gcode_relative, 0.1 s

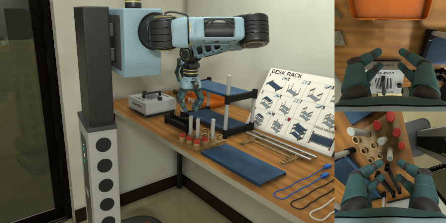R 265 -64 921, 0 0 -100, -98 22 0, 27, tips 19 -22 131, 19 22 131, -19 21 131, -19 -21 131. L 461 359 937, 0 -1 -100, 17 -99 1, 33, tips 19 25 131, 19 -25 131, -19 -25 131, -19 25 131. Base. Camera -323 -1116 1297, 40 86 -31, 91 -42 1

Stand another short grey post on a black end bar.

T1 G91 G1 X-0.3 Y0.0 Z-10.6 A0.0 B0.0 C0.0 S27.2
